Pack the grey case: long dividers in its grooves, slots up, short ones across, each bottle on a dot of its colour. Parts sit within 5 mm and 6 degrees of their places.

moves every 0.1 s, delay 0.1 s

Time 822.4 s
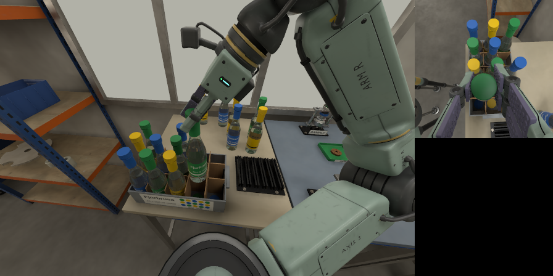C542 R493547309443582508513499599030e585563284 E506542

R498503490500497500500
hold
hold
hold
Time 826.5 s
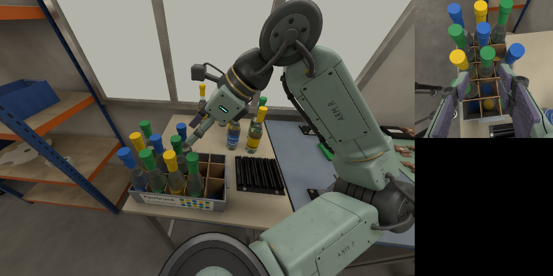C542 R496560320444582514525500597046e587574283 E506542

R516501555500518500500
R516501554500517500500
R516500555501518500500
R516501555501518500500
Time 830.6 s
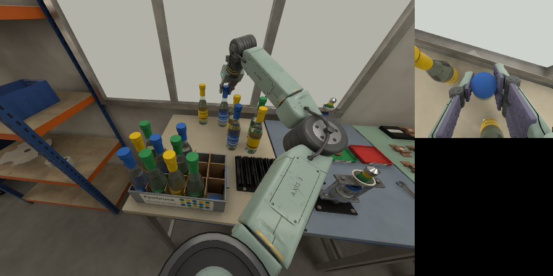C542 R524576422488582556598500520030e564560310 E506542

hold
hold
R500495500
R500487500
R498473497
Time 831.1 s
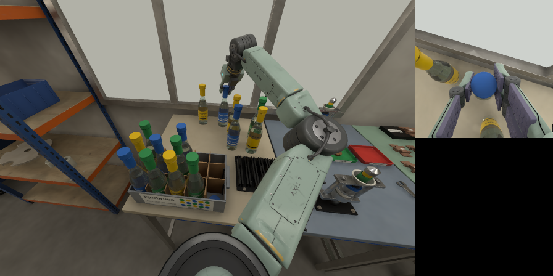C542 R524576422488582556598500521030e564560310 E506542

R497460491500498500500
R493456479501493499500
R489458467501486500500
R487464457501481500500
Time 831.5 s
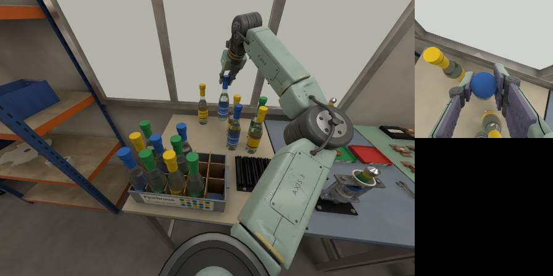C542 R522561416485582555596499527030e562553309 E506542

R486469453500480500500
R485474451500480500500
R484478449500480500500
R484484446500480500500
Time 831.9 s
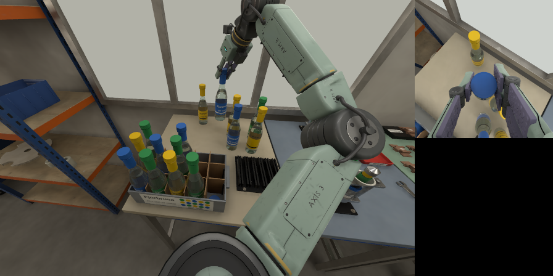C542 R517549397470582549585500552030e568551302 E506542

R483489445500480500500
R483494445499480500500e514513489
R483497444499480500500
R483499443499480500500
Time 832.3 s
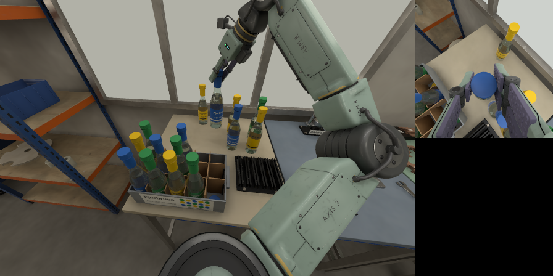C542 R510545375458582539568499574030e574553296 E506542

R484500445500481500500
R483500445500481500500
R483500443500480500500
R483499443499480500500
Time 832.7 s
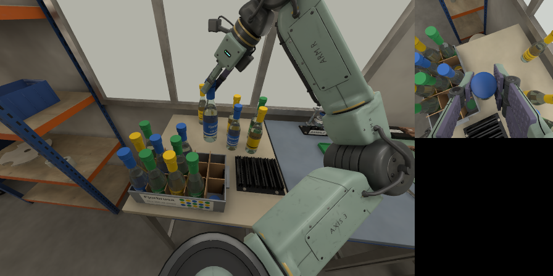C542 R503545352449582527546499589030e579559292 E506542

R484500445499481500500e507503489
R485502448499482500500e508501486
R486504451500483500500e506504491
R489505464500486500500e503508499
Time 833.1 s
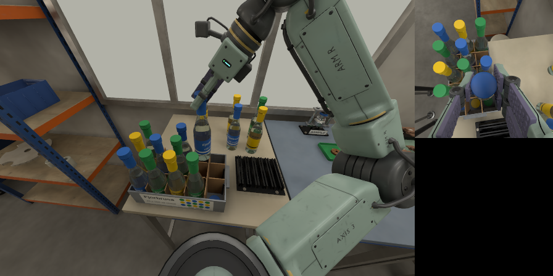C542 R497546330445582512521500598030e582560288 E506542

R493506476500490501500e501508502
R497504488
hold
hold
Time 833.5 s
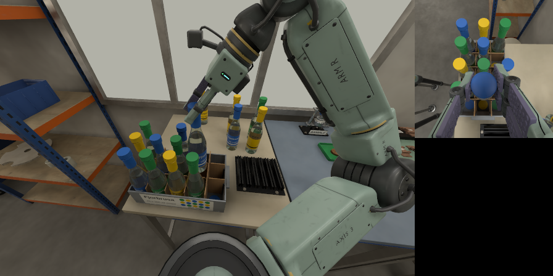C542 R494548321443582506510500600030e583564287 E506542

hold
R500503500499500499500
R500507500
R500512500
R501517500
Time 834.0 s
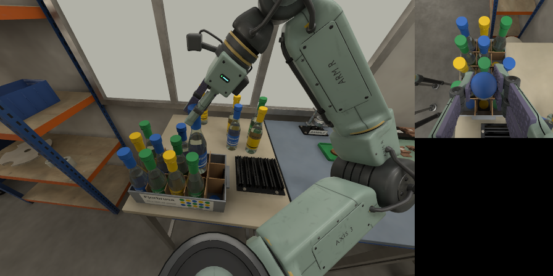C542 R494550321444582505510500600030e583564287 E506542

R501525499
R501532499
R501536500
R501536500
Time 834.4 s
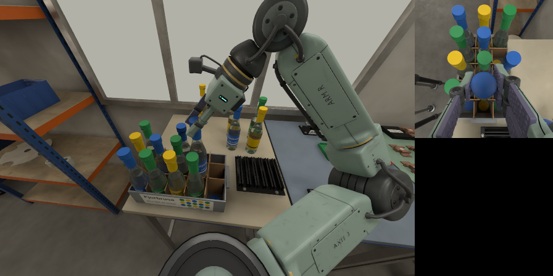C542 R494560321443582506510500600030e586573286 E506542

R501530499
R501522499
R500513500
R500509500
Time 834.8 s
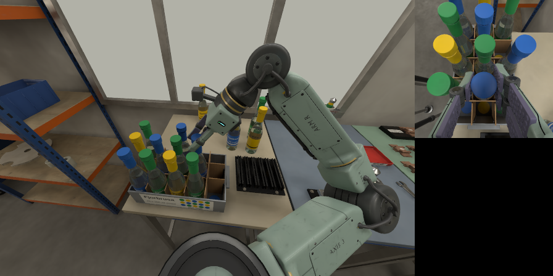C542 R494573321443582505510500600030e587583284 E506542

R500504500
R501501499
hold
hold
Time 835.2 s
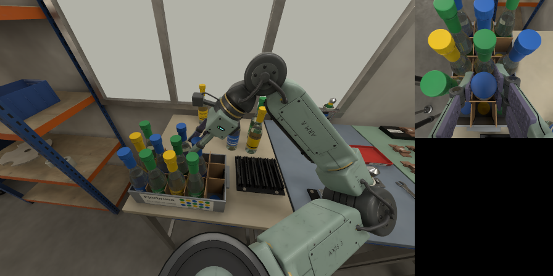C542 R494575321443582506510500599030e588585283 E506542

R500499500500500500500
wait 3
R500500500500500500516
hold
hold
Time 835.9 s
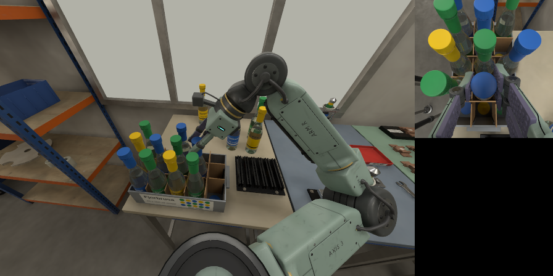C542 R494575321443582506510500599030e588585283 E506542

hold
hold
hold
hold
R500495500
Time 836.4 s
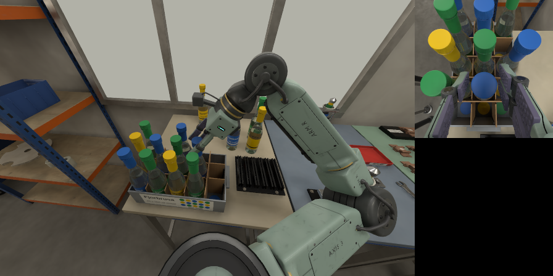C542 R494575321443582506510500599046e588585283 E506542

R500489500
R500477500
R500466500
R503466505500501500500
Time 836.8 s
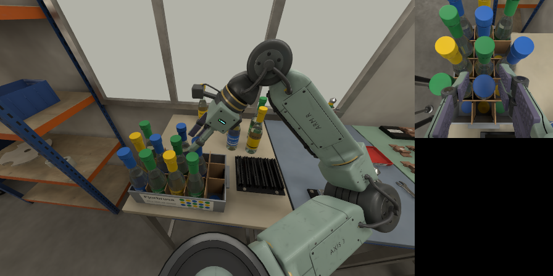C542 R494569321443582506510500599046e587581284 E506542

R507477511500504500500
R516488523500508500500
R525496535500512500500
R531500543500515500500
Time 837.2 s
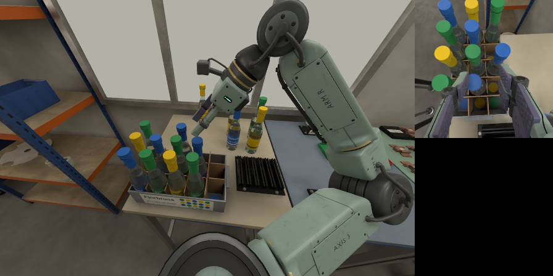C542 R499560328444582510518500598046e586573285 E506542

R533501546500517500500
R535500549500518500500
R535500549501518499500
R534501548501518499500
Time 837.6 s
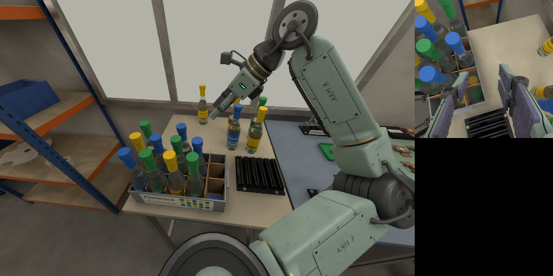C542 R512560347447582522540501592046e587572283 E506542

R534501547501518499500
R533501546501517500500
R530500542501515500500
R524500533501512500500
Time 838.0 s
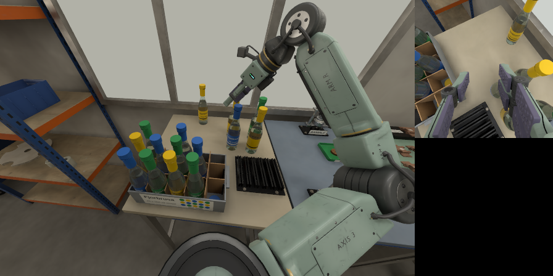C542 R526560366454582534560501580046e586569284 E506542

R515500522501509499500
R507500511
hold
R501501501
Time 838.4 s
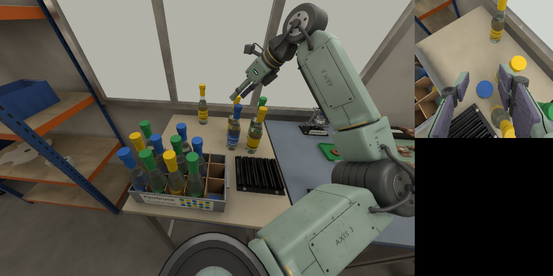C542 R531560374458582539568500573046e585567286 E506542

hold
hold
R500504500
R500508500
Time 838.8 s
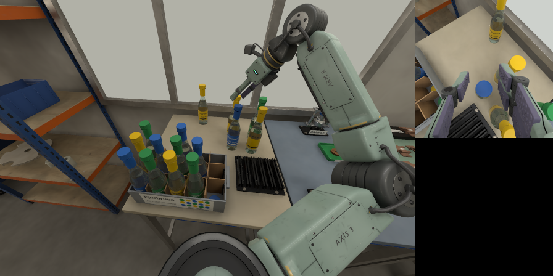C542 R532560374458582539568500573046e585567286 E506542

R500518500
R500526500500501501500
R501529500
R501526500
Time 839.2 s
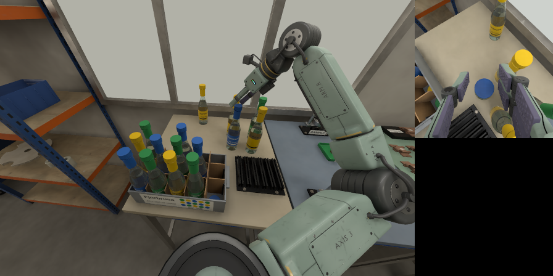C542 R532569374458582539569500572046e586572284 E506542

R500520499
R500515499
R500508500
hold
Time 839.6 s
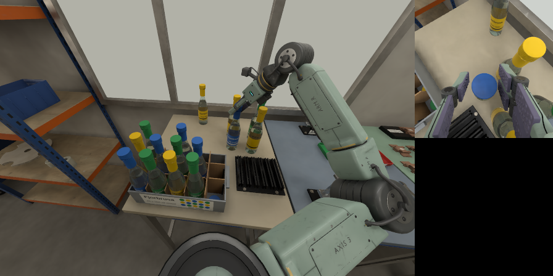C542 R532576374458582539569500572046e588578282 E506542

hold
R500500500500500500460
R500500500500500500460
R500500500500500500460
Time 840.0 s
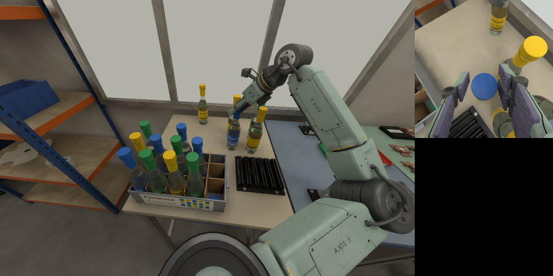C542 R532577374458582539569500573042e588578282 E506542

R500499500500500500461
hold
hold
hold
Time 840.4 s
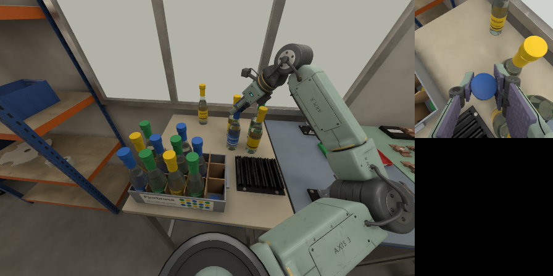C542 R532577374458582539569500573030e588578282 E506542

hold
R500497500
R500491500
R500480500
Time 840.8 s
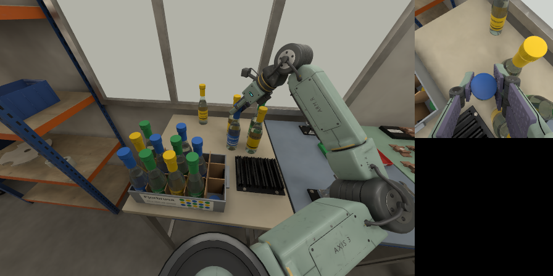C542 R532576374458582539569500573029e588578282 E506542

R500465499
R500453497
R498448493501497500500
R495452484501493500500
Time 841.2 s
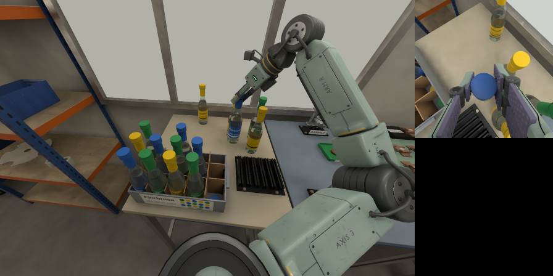C542 R532561373458582539569501573029e586570284 E506542

R490461471501489500500
R485470458501486500500e501487491
R482481450500485500500e506490480
R481489446500485500500e509495475
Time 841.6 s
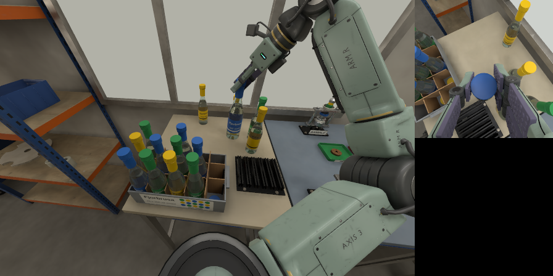C542 R527547360452582532556500583029e584561284 E506542

R482495446500487500500
R481498446500487500500e509499474
R480499444500486500500e508498473
R481499444500486500500e507503479
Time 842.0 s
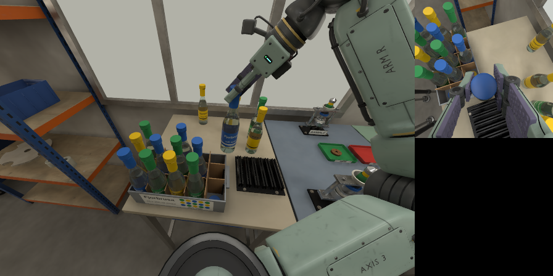C542 R519545338447582523539500592029e588560274 E506542

R481500444500486500500e505507487
R481501446499486500500e505508490
R483503450499487500500e504508493
R485505457500488500500e503508495
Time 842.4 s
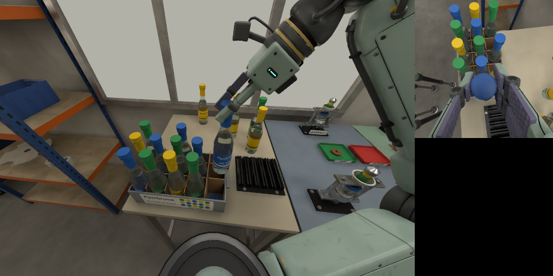C542 R511545315444582512521500598029e590562267 E506542

R490507470500491500500
R494505483
R498502493500498500500
R500500498
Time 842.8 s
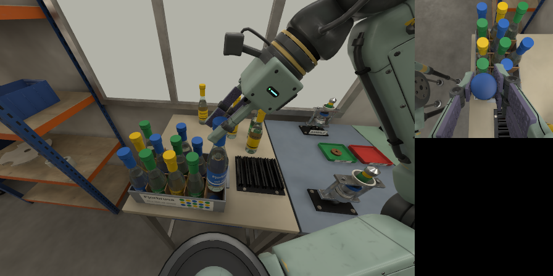C542 R508548304443582506511500599029e591565265 E506542

hold
hold
R500503499499500500500
R500507499
R500512499
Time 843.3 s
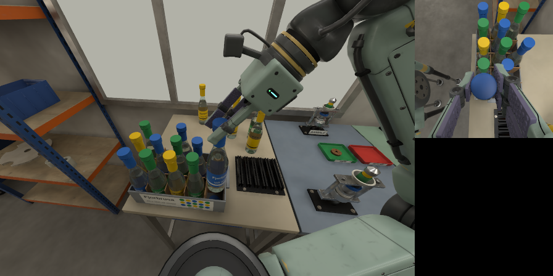C542 R508548304443582506510500599029e592565265 E506542

R501516500
R501524499
R501530499
R500537500
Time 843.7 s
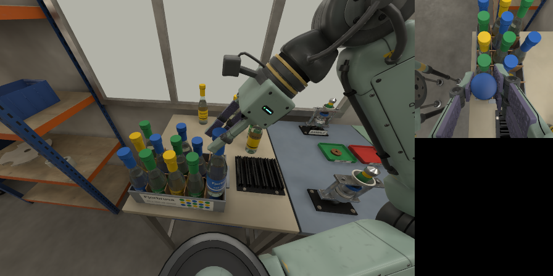C542 R508555304443582506510500599029e593571264 E506542

R500539500e504531491
R500532500e503525492
R501523499e501519494
R500515499
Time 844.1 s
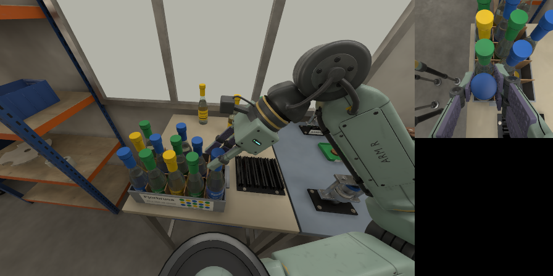C542 R508570304443582506510500599029e594583261 E506542

R501510500
R501505500
hold
R500501500500500500500
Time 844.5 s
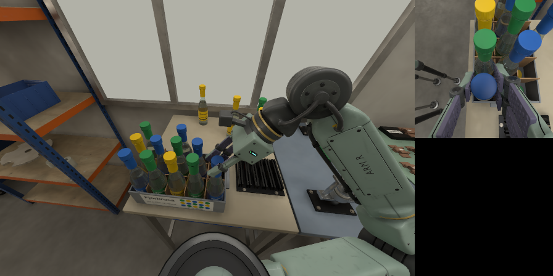C542 R508576304443582505510501599029e594589260 E506542

hold
R500499500
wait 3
R500500500500500500516
hold
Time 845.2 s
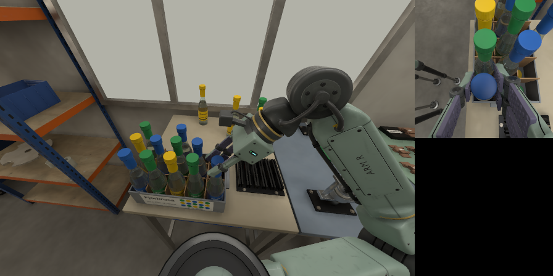C542 R508576304443582505510501599030e594589260 E506542

hold
hold
hold
R500496500
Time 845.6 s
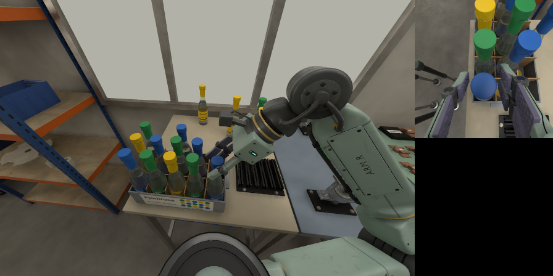C542 R508576304442582505510501599046e594589260 E506542

R500489500
R500477500
R501466501
R506467508500503500500
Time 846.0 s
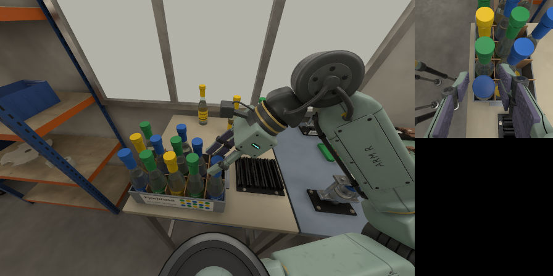C542 R508570304443582506510501599046e594585262 E506542

R513475518500507500500
R522488531500512500500
R529496540500515500500
R533500545500517500500e501496493
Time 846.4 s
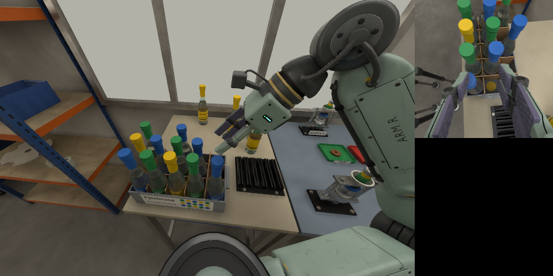C542 R514561313444582512522501598046e594576263 E506542

R535501547500519500500
R536501547500519499500
R536501548501519499500
R535501548501519499500
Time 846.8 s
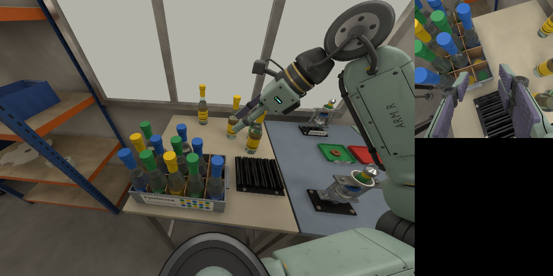C542 R528561332448582525546502589046e594574262 E506542

R535501548501520500500
R536501548501520500500
R535501548501519499500
R533500545501517499500
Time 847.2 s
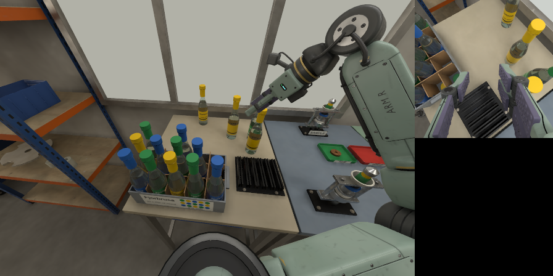C542 R543561352457582538568502574046e593571264 E506542

R531500541501517499500
R524501532501513499500
R516501522501509499500
R507500511501505500500
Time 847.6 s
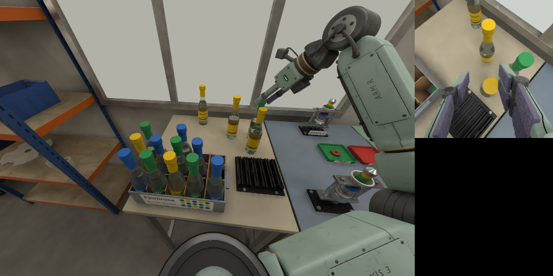C542 R554561367466582546581501559046e591566269 E506542

R502500504
hold
hold
R500504500
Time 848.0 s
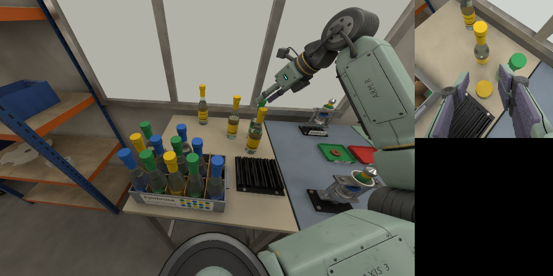C542 R555561369467582547583501556046e591566270 E506542

R500510500
R500519500
R501527499
R501528499
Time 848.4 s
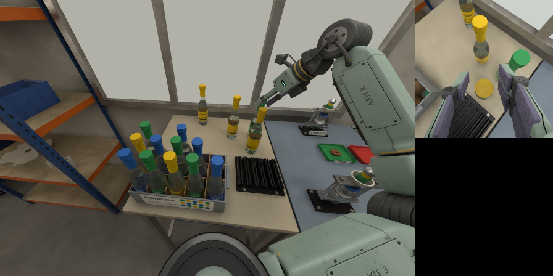C542 R555567369467582547583500556046e591568269 E506542

R501525500500500499500
R500518500
R499513500
R500507500
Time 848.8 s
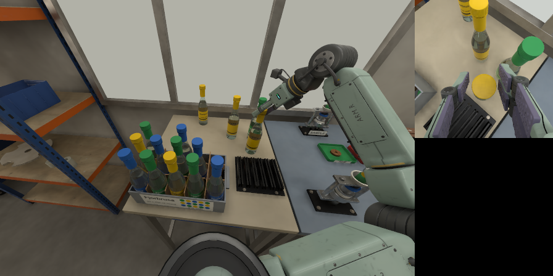C542 R555576369468582548583500556046e593575266 E506542

hold
hold
R500500500499500500460
R500500500499500500460
R500500500500500500460
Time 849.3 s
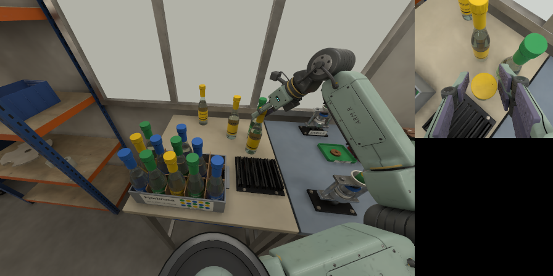C542 R555577369468582547583500556046e593576266 E506542

R500499499500500500460
R500499499500500500465
hold
hold
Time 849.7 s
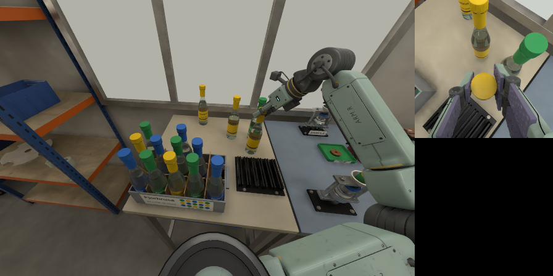C542 R555577369468582547583500556030e593575266 E506542

hold
R500499500
R500493500
R499485500
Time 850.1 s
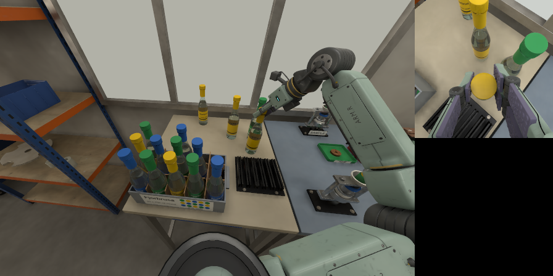C542 R555577369468582547583500556030e593575266 E506542

R497471497
R494459493501498500500
R485457483501491500500
R476461475501484500500
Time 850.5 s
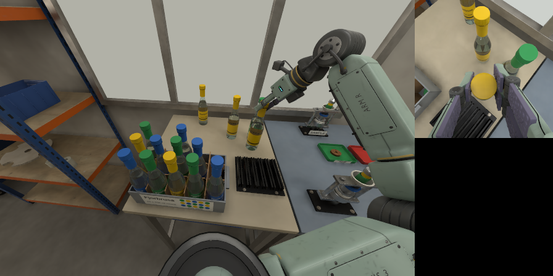C542 R554567367467582546582500557029e592569267 E506542

R470465469501481500500
R468468467500481500500
R466472464500480500500
R464476461500479500500e497484495
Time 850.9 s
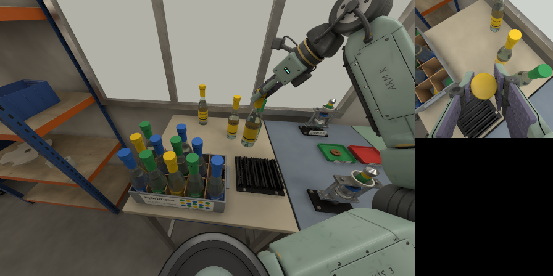C542 R543553356458582538566500575029e590563269 E506542

R463485461500480501500e499489492
R462492459500480500500e500496496
R461497459500480500500e500503504
R462499459500480500500e500505506
